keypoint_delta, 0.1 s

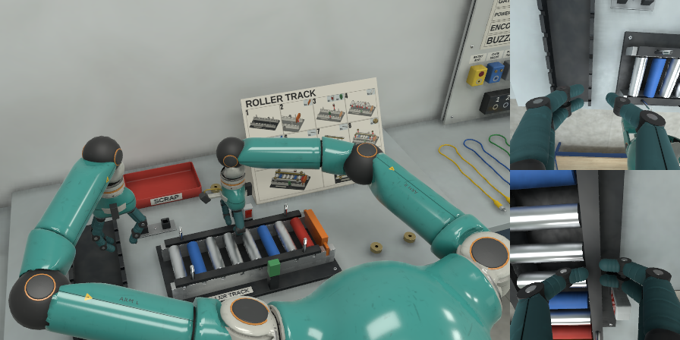R -47 941 955, 1 100 -2, -31 2 95, 14, tips 0 -17 130, 12 13 131, -12 13 131. L -289 830 801, 0 100 0, 95 0 31, 31, tips 0 25 145, 12 -24 147, -12 -24 147. Base. Camera 1003, 0 62 78, 100 0 0

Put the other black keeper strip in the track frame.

R500502500501499496499499504t500497500i500502500m500503500 L500500500504500502496500499t500500500i500500500m500500500 B500500500
